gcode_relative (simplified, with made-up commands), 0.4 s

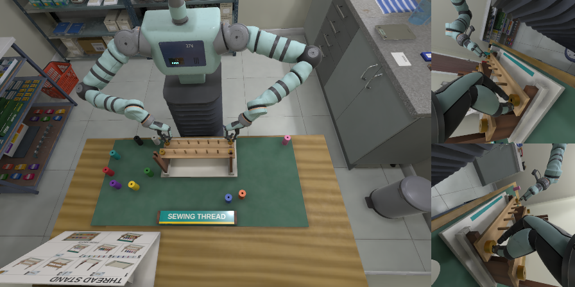R 372 -106 106, 43 4 -90, -2 100 3, 1, tips 14 30 105, 13 49 105, 6 37 62. L 373 205 105, 41 -5 -91, 4 100 -3, 1, tips 13 -29 105, 13 -49 105, 6 -36 62. Base. Camera 830 178 913, -48 -5 -88, -1 100 -5

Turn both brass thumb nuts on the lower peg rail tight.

T1 G91 G1 X1.4 Y-1.5 Z0.6 A0.1 B0.3 C37.1 S1.1
T1 M100 (thumb) -0.8 -1.1 0.0
T2 G91 G1 X-0.4 Y-2.6 Z-0.3 A0.1 B-0.1 C38.6 S1.7
